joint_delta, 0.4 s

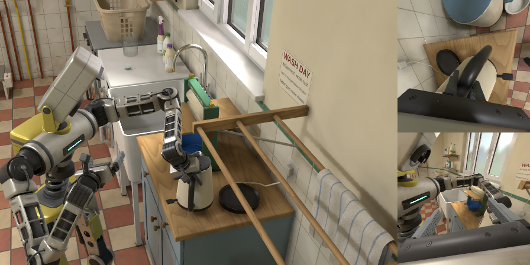R joints 43 26 -7 121 -57 81 -45, 308 -67 427, -27 96 -7, 90 27 35, 110. L joints 104 36 -107 101 -107 91 -1, 511 215 195, 31 36 -88, -84 -32 -43, 24. Torso joints 481. Camera 1100 -1025 1337, -36 76 -55, 89 45 3

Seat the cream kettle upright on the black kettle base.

R500500501501501500501500 L517588486445480399237490
